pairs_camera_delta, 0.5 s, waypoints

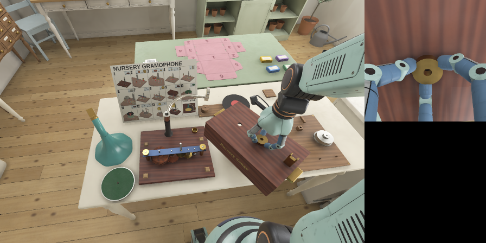R 271 61 580, 0 59 81, 100 -3 3, 30, tips 0 -21 145, 23 13 147, -19 12 145. Base. Head -8 54. Camera 759, 0 -59 -81

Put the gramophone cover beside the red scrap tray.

position x=+41 y=-1 z=+125 rotation rx=+0.2 ry=+13.4 rz=+18.1 grip=-15 thumb thumb_x=+1 thumb_y=+24 thumb_z=-13 index index_x=-37 index_y=-18 index_z=-26 middle middle_x=+30 middle_y=-15 middle_z=-19 | head pan=-0.2 tilt=+0.0
